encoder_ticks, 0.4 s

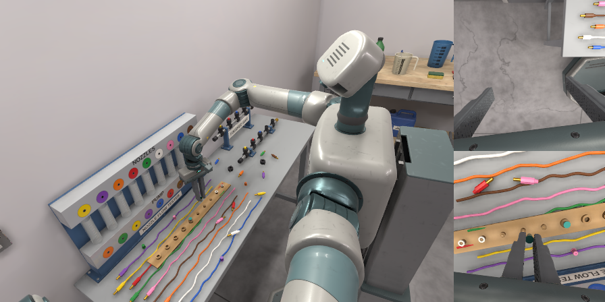R joints 90 23 -104 103 -94 75 109, 569 -54 86, 0 1 -100, 47 88 1, 14. L joints 18 108 -22 111 105 -81 14, 397 602 261, 0 0 -100, 0 -100 0, 128. Torso joints 776. Base. Camera 76 613 876, 38 -73 -57, -91 -40 -9
3067,2304,861,3215,979,2905,3287,14,2256,3275,1798,3316,3241,1124,2209,128,776,0,0,2048

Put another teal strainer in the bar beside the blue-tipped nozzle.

3106,2486,833,3332,982,2903,2964,10,2253,3278,1801,3314,3245,1123,2207,128,773,0,0,2048
